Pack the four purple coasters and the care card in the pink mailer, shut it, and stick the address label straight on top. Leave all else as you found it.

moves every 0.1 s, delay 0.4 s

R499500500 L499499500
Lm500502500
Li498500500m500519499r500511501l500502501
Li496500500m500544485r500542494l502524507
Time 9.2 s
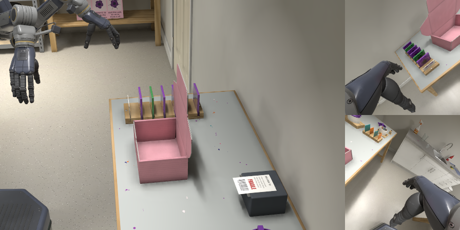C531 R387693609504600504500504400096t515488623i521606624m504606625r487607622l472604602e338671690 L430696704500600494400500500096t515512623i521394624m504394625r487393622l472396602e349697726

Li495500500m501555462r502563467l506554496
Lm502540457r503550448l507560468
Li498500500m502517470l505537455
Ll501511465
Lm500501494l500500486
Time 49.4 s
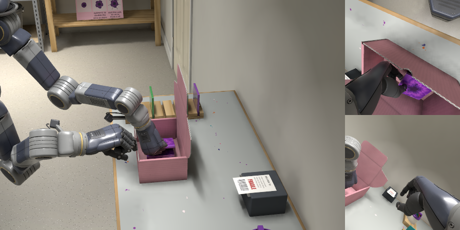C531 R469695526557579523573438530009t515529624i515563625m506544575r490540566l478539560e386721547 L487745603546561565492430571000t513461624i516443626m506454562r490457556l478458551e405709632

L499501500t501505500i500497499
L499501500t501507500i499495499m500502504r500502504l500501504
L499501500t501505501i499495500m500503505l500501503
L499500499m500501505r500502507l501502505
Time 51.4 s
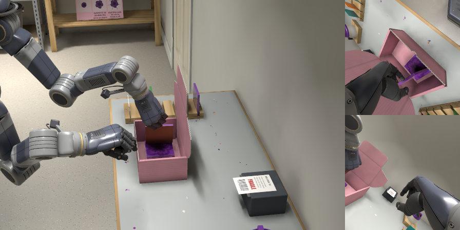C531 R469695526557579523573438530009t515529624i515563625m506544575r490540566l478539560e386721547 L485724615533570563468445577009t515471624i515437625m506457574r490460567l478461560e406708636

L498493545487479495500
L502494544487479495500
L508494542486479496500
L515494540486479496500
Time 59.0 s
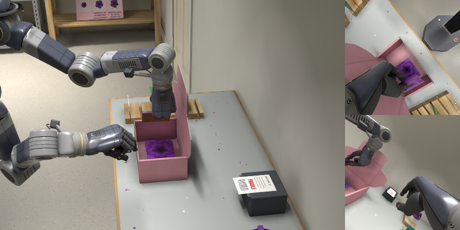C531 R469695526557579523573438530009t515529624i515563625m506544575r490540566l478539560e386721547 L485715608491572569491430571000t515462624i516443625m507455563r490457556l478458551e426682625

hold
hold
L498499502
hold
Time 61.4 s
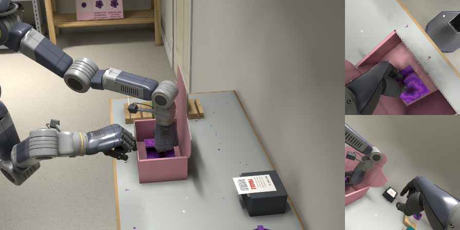C531 R469695526557579523573438530009t515529624i515563625m506544575r490540566l478539560e386721547 L487743603491572569491430571000t515461624i516442626m507455563r490457556l478458551e424685620

Lt500503500i500498499
L498501500t500504500i499497499
Lt500507500i499495499m500501505r500502504l500501504
L499500499t500506501m500501504r500501504l500501503
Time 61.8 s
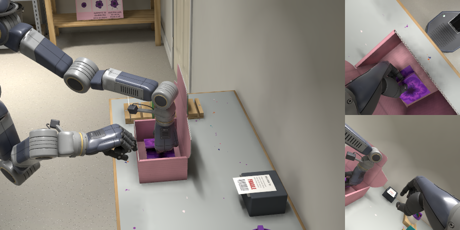C531 R469695526557579523573438530009t515529624i515563625m506544575r490540566l478539560e386721547 L487743603491572569491431571000t515461624i516440626m507455563r490457556l478458551e424685619

L499500496i500498500m500501507r500502507l501502505
L499499493l500500503
L500498492t500501500i500501500m499499504r500500504l500500503
L500497493i500502500m499499503r500500502l500500502
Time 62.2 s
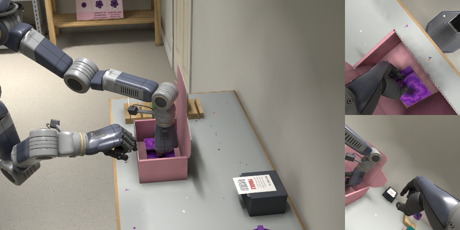C531 R469695526557579523573438530009t515529624i515563625m506544575r490540566l478539560e386721547 L487744603491572569491431571005t515466624i515436625m507456564r490458557l478459551e424685619

L499491496i500502500m500500502r500500502
L499483500500500499500m500500502l501500501
L498472504500499498500m500500502r500500501l501500501
L496464509500497497500
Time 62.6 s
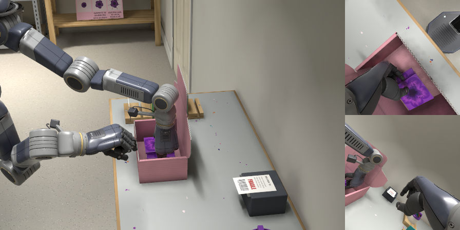C531 R469695526557579523573438530009t515529624i515563625m506544575r490540566l478539560e386721547 L488744600491572569491431571011t515470624i515434625m506456571r490459564l478460557e425681616

L494466518499492493500l500501501
L491471526499487489500
L487478533499484486500
L484484539498481484500
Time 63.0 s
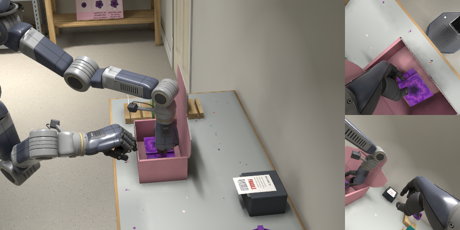C531 R469695526557579523573438530009t515529624i515563625m506544575r490540566l478539560e386721547 L488737599492572569489431571010t515471624i515435625m506456573r490460565l479460558e424683618

L481489542498479483500
L480493542499480482500
L480496541499480482500
L481498541498480482500
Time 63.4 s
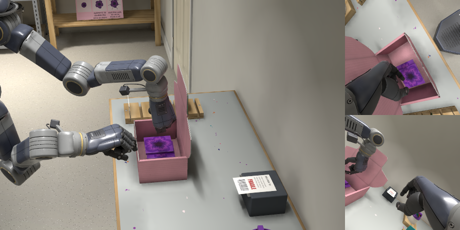C531 R469695526557579524573438530009t515529624i515563625m506544575r490540566l478539560e386721547 L484724609492575566467436569010t515471624i515435625m506456574r490460566l479461559e420694628

L481499541498480482500
L480500541499480482500
L480501540499480482500
L480502540499480482500
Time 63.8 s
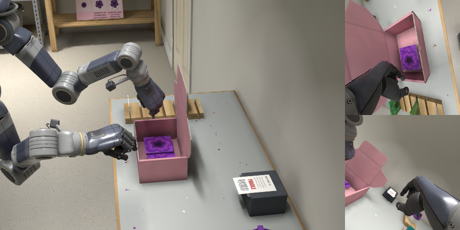C531 R469695526557579523573438530009t515529624i515563625m506544575r490540566l478539560e386721547 L475721630494580560427455552010t515471624i515435625m506456574r490460566l478461559e401711640

L480503541499480482500
L480505540499480482500
L481508538499481482500
L482513535499483484500
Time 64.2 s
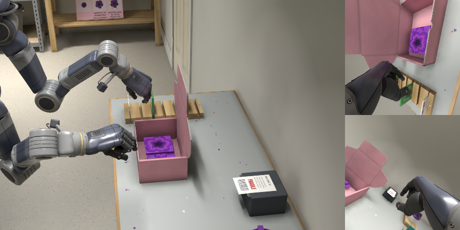C531 R469695526557579523573438530009t515529624i515563625m506544575r490540566l478539560e386721547 L468721646498583556408477530010t515471624i515435625m506456574r490460566l478461559e387718642

L486516527499487488500
L492518515499492493500
L496515506500496497500
L499507502
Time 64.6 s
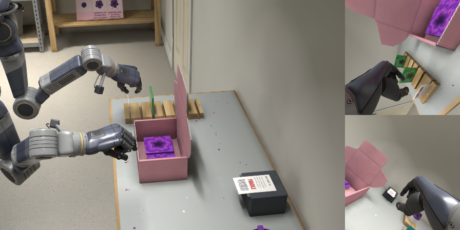C531 R469695526557579523573438530009t515529624i515563625m506544575r490540566l478539560e386721547 L459725666505584554400508497010t515471624i515435625m506456574r490460566l478461559e363724638

hold
hold
hold
hold
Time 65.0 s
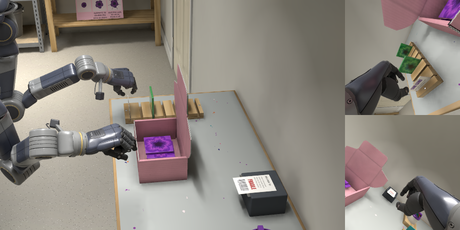C531 R469695526557579523573438530009t515529624i515563625m506544575r490540566l478539560e386721547 L456731672507584554402517487010t515471624i515435625m506456574r490460566l478461559e356724635

hold
hold
L499500499
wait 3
L500509500
L500519501
L499520501
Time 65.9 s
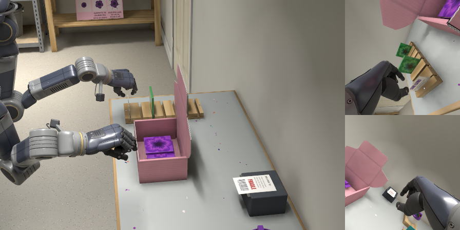C531 R469695526557579523573438530009t515529624i515563625m506544575r490540566l478539560e386721547 L456732672507584554402517487010t515471624i515435625m506456574r490460566l478461559e356724635

L499517500
L499512500
L499507500
hold
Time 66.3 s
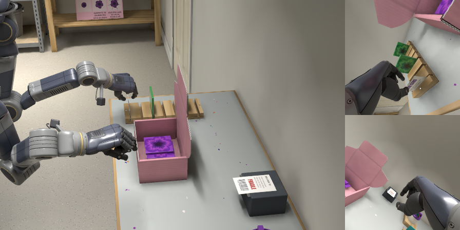C531 R469695526557579523573438530009t515529624i515563625m506544575r490540566l478539560e386721547 L456737672507584554402517487010t515471624i515435625m506456574r490460566l478461559e355724635

hold
hold
Lt500495500i500505500
hold
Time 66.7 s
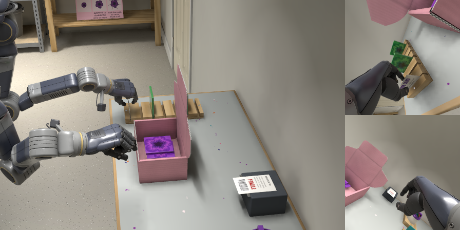C531 R469695526557579523573438530009t515529624i515563625m506544575r490540566l478539560e386721547 L456742672507584554402517487010t515471624i515435625m506456574r490460566l478461559e353723634

Lt500495500i500506500
Lt500496500i501506500
Lt500496500i501506500
Lt500496500i501506500
Lt500496500i501506500
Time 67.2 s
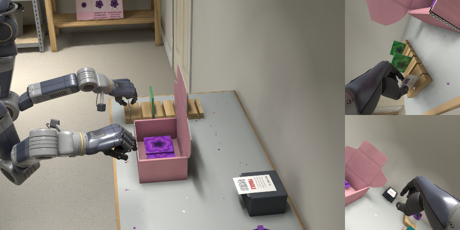C531 R469695526557579523573438530009t515529624i515563625m506544575r490540566l478539560e386721547 L456742672507584554402517487004t515467624i515439626m506456574r490460566l478461559e353723634

Lt500496500
L499494500i500502499
L499484500t500495498i500505498
L500472498501501500500t501491496i501509497m500500497r500500498l500499498
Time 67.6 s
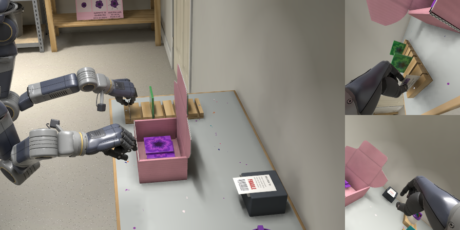C531 R469695526557579523573438530009t515529624i515563625m506544575r490540566l478539560e386721547 L456742672507584554402517487000t515462624i517447626m506456574r490460566l478461559e353723634

L501461494502504501500t502486495i502510496r500500497l501500497
L505460487504509505500m500500497r500500497l501499497
L510468476507516509500m500500497r500500497l501499498
L514477470509520512500t502487495i501507497m500500497r500500497l501499498
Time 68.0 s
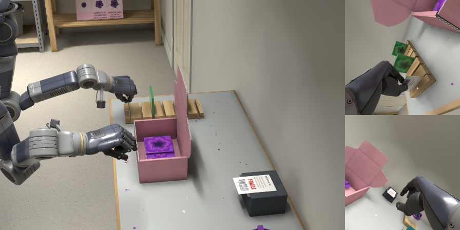C531 R469695526557579523573438530009t515529624i515563625m506544575r490540566l478539560e386721547 L456737672507584554402517487000t515462625i517450625m506456574r490460566l478461559e354724634

L514485468510522513500
L514490468509522513500m500500497r500500497l500500498
L514493467509522513500
L514495468510522512500m500500497r500499497l500500498
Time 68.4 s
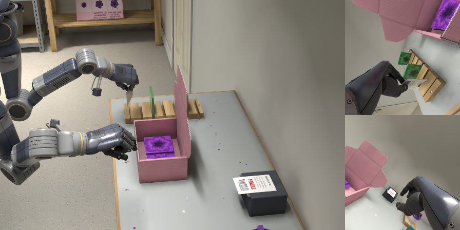C531 R469695526557579523573438530009t515529624i515563625m506544575r490540566l478539560e386721547 L461721662511579561401505510000t515462625i517451625m506456569r490460561l479460555e367723639

L514498468509522512500
L513499468509522513500m500500497l500499498
L513499468509522512500m500499498r499499499
L514500468509522512500
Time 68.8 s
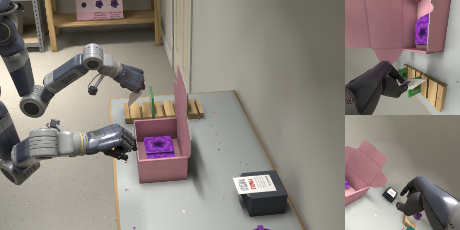C531 R469695526557579523573438530009t515529624i515563625m506544575r490540566l478539560e386721547 L467717650516572567409485539000t515463624i517451625m506456566r490460559l479460553e376722641

L514501468509522512500
L514501468509522512500r500499499
L513502467509522513500
L513503468509521512500
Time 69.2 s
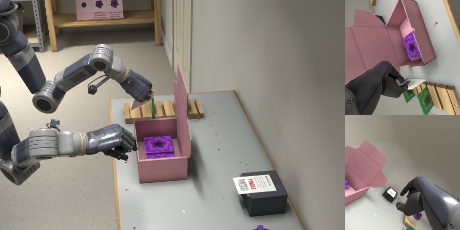C531 R469695526557579523573438530009t515529624i515563625m506544575r490540566l478539560e386721547 L475717634528566570435459564000t515463624i517451625m506455563r490458557l478459551e392716641

L513504470509521511500
L511505475507518510500
L507508483505512507500
L503508491502506503500
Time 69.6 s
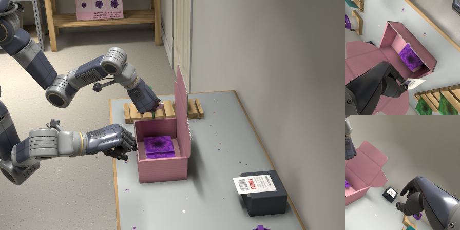C531 R469695526557579523573438530009t515529624i515563625m506544575r490540566l478539560e386721547 L482718619539562568469439573000t515463624i517451625m506455563r490458556l478459551e404709639

L500504497500502501500
hold
Lt503486496i501506498
hold
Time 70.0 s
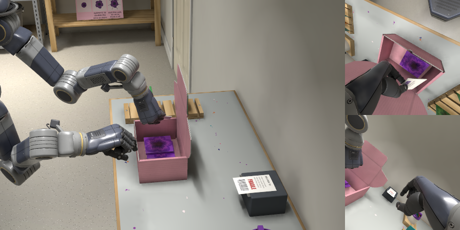C531 R469695526557579523573438530009t515529624i515563625m506544575r490540566l478539560e386721547 L486721611545560566490430571000t515463624i517451625m506455563r490458556l478459551e410705636

hold
hold
L499499501
hold
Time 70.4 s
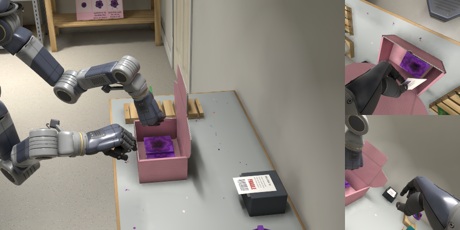C531 R469695526557579523573438530009t515529624i515563625m506544575r490540566l478539560e386721547 L486721610545561565491431571000t515462624i517450625m506455563r490458556l478459551e410705636

hold
L499509502
L499521503500501500500
L499529503
L499532503
L499527501
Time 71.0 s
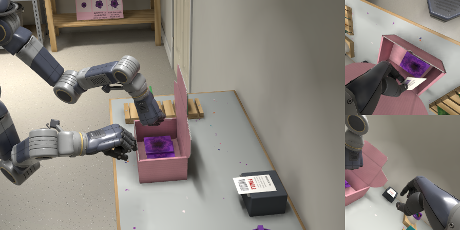C531 R469695526557579523573438530009t515529624i515563625m506544575r490540566l478539560e386721547 L486723611545561565491431571000t515461624i517450625m506455563r490458556l478459551e409705636

L499519499
L499515495
L500513492t503487495
L500507495
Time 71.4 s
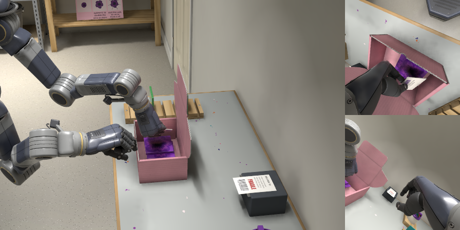C531 R469695526557579523573438530009t515529624i515563625m506544575r490540566l478539560e386721547 L486736612546561565491430571000t515461624i517450625m506455563r490458556l478459551e405709637

hold
hold
L499499500
Lt502490497i500506498
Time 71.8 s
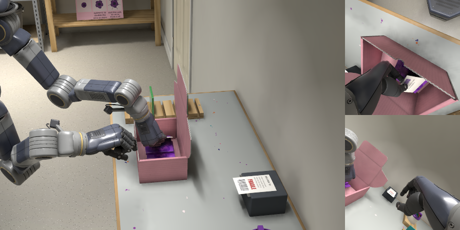C531 R469695526557579523573438530009t515529624i515563625m506544575r490540566l478539560e386721547 L487741609546561565491430571000t515461624i517450625m506455563r490458556l478459551e404710636

Lt501497499i500502499
L499499500t500501500i500499500
Lt500502500i500498501
L499500501t500502500i500496501
L499501501t501503500i500494501
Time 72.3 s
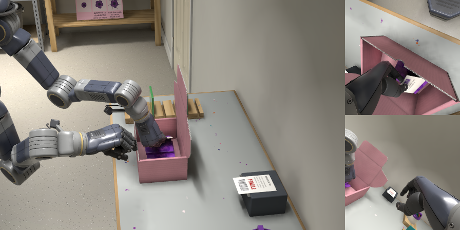C531 R469695526557579523573438530009t515529624i515563625m506544575r490540566l478539560e386721547 L487741609546561565491430571000t515462624i517449625m506455563r490458556l478459551e404710636

L499502500t500509500i498487500m500501505r500500503l500500503
Lt500506500m500500506r500501504l500501503
L499500499m500501504r500502507l501502506
L499500496m500502504
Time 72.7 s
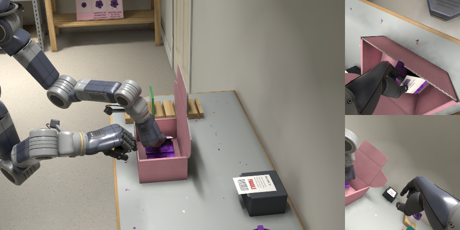C531 R469695526557579523573438530009t515529624i515563625m506544575r490540566l478539560e386721547 L487742609546561565491431571000t515465625i517447626m506455563r490458556l478459551e404710636

L500500492m500501504r500500503l500500503
L500499491m500500505r500500502l500500502
L500497492m500500502r500500502l500500502
L500491496m500499502
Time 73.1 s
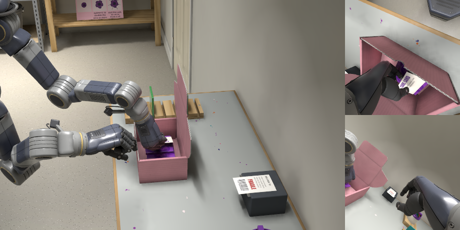C531 R469695526557579523573438530009t515529624i515563625m506544575r490540566l478539560e386721547 L487742608546561565491431571010t515471625i515435626m506457569r490459563l479461557e404710636

L499484499
L499473501499499500500
L499463501497496500500
L499455501492491499500
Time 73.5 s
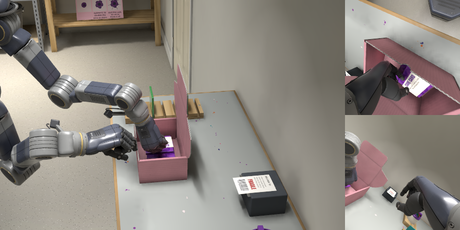C531 R469695526557579523573438530009t515529624i515563625m506544575r490540566l478539560e386721547 L487742605546561565492430571011t515471625i515435626m506457573r490459565l479461559e405709634

L498451501488487499500
L498453502485483499500
L498459502484481499500
L499464502484481499500
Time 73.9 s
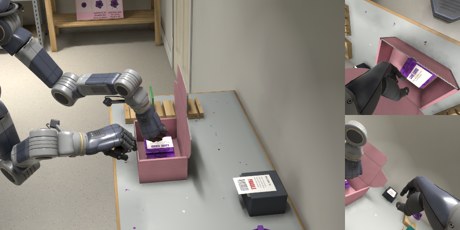C531 R469695526557579523573438530009t515529624i515563625m506544575r490540566l478539560e386721547 L487726605542565564486435575011t515471625i515435626m506456574r490459565l478461559e410705633

L499467502483481498500
L499469503483481498500
L498470503483481499500
L499472503483481499500
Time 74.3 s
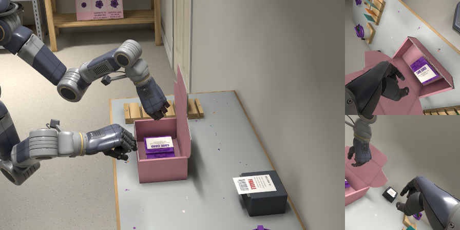C531 R469695526557579523573438530009t515529624i515563625m506544575r490540566l478539560e386721547 L486709605528577557467452581011t515471625i515435626m506456574r490459565l479461559e414701632

L500474503483481499500
L501475503484481499500
L503475504484481499500
L505476505483481499500
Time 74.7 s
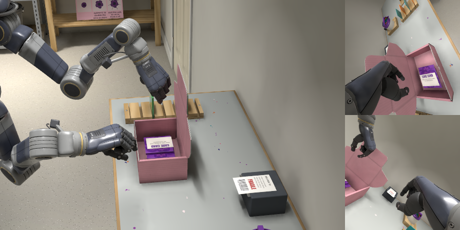C531 R469695526557579523573438530009t515529624i515563625m506544575r490540566l478539560e386721547 L486695606514591539439477576011t515471625i515435626m506456574r490459565l478461559e418696629

L506477505483481500500
L508478505483481500500
L510479505483482500500
L511480505483482500500
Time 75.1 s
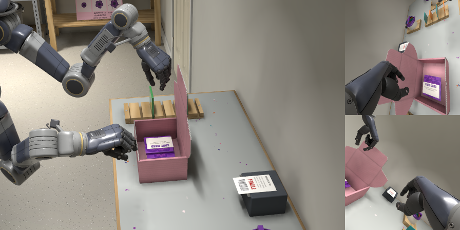C531 R469695526557579523573438530009t515529624i515563625m506544575r490540566l478539560e386721547 L487684606507598516419496558011t515471625i515435626m506456574r490459565l479461559e420693627

L513482505483481500500
L515484505483481500500
L516485506483482500500
L517488506484482500500
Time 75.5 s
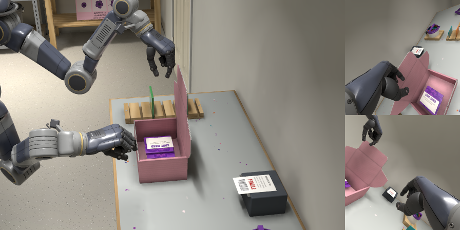C531 R469695526557579523573438530009t515529624i515563625m506544575r490540566l478539560e386721547 L491676607505600495407507536011t515471625i515435626m506456574r490459565l479461559e422690626

L517493505485483500500
L515500504489488500500
L511506503494494500500
L505505502
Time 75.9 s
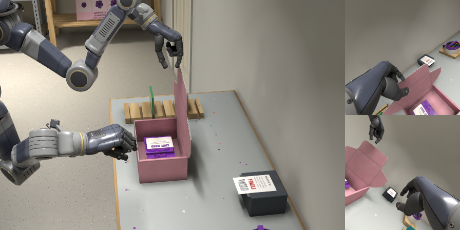C531 R469695526557579523573438530009t515529624i515563625m506544575r490540566l478539560e386721547 L499669609509595470401511505011t515471625i515435626m506456574r490459565l478461559e424687624

L501501501
hold
hold
hold
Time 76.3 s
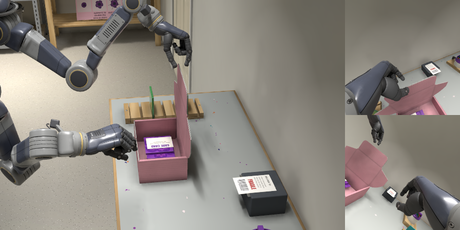C531 R469695526557579523573438530009t515529624i515563625m506544575r490540566l478539560e386721547 L505670609514590459401510489011t515471625i515435626m506456574r490459565l479461559e424686622

hold
Re499501497
Re494503491 L498500500500499500500
Re491504487
Re491503487
hold
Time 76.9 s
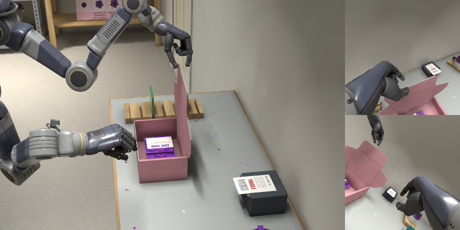C531 R469695526557579523573438530009t515529624i515563625m506544575r490540566l478539560e385721546 L506670610514590459401511489011t515471625i515435626m506456574r490459565l478461559e423687622

L499499501
hold
hold
hold
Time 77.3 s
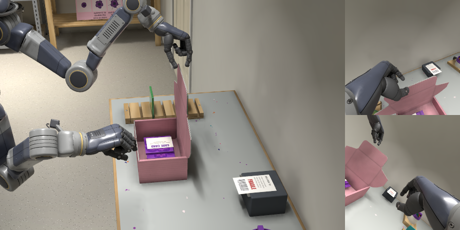C531 R469695526557579523573439530009t515529624i515563625m506544575r490540566l478539560e382723542 L505670609515590459401511488011t515471625i515435626m506456574r490459565l479461559e423687622

hold
L498510500
L499521500
L499522500
L499517501
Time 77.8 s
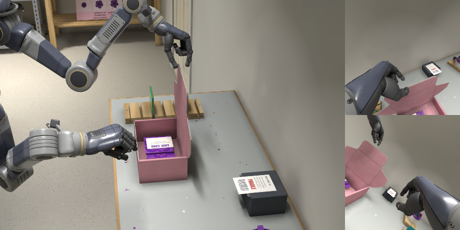C531 R469695526557579523573438530009t515529624i515563625m506544575r490540566l478539560e382723541 L506670610515590459401510488011t515471625i515435626m506456574r490459565l478461559e423687622

L499511501
L498506500500499500500
hold
L499500500
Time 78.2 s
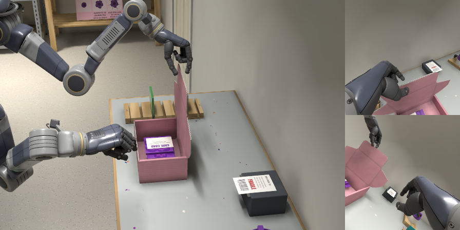C531 R469695526557579523573438530009t515529624i515563625m506544575r490540566l478539560e382723541 L506678609515590459401510488011t515471625i515435626m506456574r490459565l479461559e420692623

L499499501
hold
hold
hold
